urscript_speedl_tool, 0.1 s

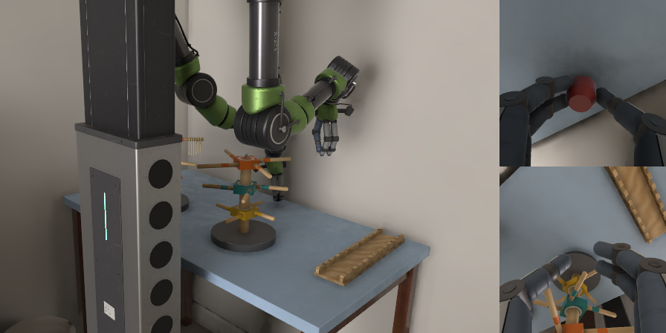R 227 299 1340, 0 100 0, 32 0 -95, 25, tips 0 -22 145, 12 20 147, -12 20 147. L 122 542 1627, 14 99 2, -10 0 100, 23, tips 0 21 145, 12 -19 146, -12 -20 146. Base. Camera 582, 1 26 97, 100 -4 0

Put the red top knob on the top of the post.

speedl(in_tool([-0.035, -0.060, -0.035, -0.16, -0.09, 0.22]), a=5) # right
rq_move(203) # right
set_thumb([0.000, 0.000, 0.000]) # right
set_index([0.000, 0.012, 0.001]) # right
set_middle([0.000, 0.000, 0.000]) # right
speedl(in_tool([-0.013, -0.106, -0.205, -0.06, -0.12, -0.04]), a=5) # left
rq_move(239) # left
set_thumb([0.000, 0.000, 0.000]) # left
set_index([0.000, 0.000, 0.000]) # left
set_middle([0.000, 0.011, -0.006]) # left
set_base([0.000, 0.000, 0.00])
